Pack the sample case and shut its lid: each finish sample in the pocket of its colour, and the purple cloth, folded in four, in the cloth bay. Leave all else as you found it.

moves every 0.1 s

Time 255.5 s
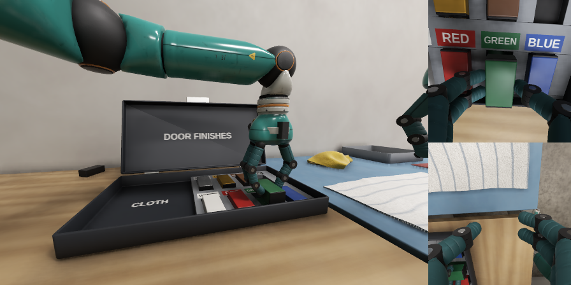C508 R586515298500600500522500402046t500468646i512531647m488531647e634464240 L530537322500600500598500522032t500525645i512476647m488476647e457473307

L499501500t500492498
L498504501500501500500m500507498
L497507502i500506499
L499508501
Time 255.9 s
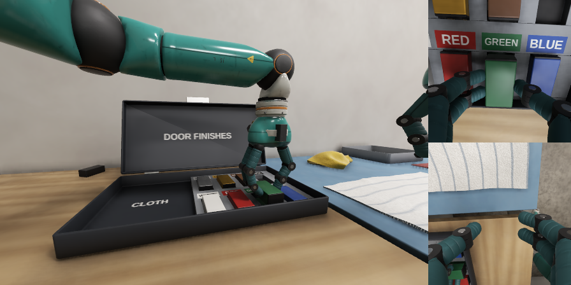C508 R586515298500600500522500402046t500468646i512531647m488531647e633464240 L529539323500600500598500521032t500525645i512476647m488476646e456474308

L500509500
L500510500
L500509500t500496499i500503499m500503499
L500505500t500499500i500500499m500501500
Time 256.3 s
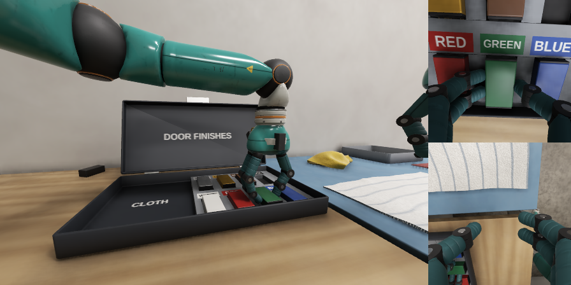C508 R586515298500600500522500402046t500468646i512531647m488531647e633464240 L529543323500600500598500521032t500525645i512476647m488476646e457476308

L500502500t500501500i500498500m500498500
Lt500503500i500497500m500497500
L500501500t500504500i500496500m500495500
L500499500t500506500i500493500m500494500
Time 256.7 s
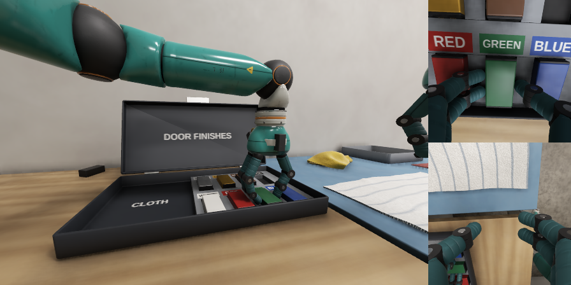C508 R586515298500600500522500402046t500468646i512531647m488531647e633464240 L529543323500600500598500521036t500528645i512474646m488474646e457476308

L494488500501502500500t500506500m500493500
L483470499502504500500t500503500m500496500
L467468498502504499500i500499500m500499500
L450482496501504499500
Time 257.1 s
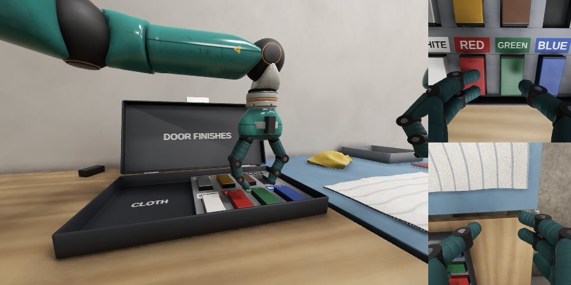C508 R586515298499600500522500402046t500468646i512531647m488531647e633464240 L522533322501600503599499517047t500532645i512468646m488468646e448471309

L439496496501505500500i500501500
L435500497502505500500e436493493
Re499496500 L436500496501505500500e437492487
L435500495501505500500
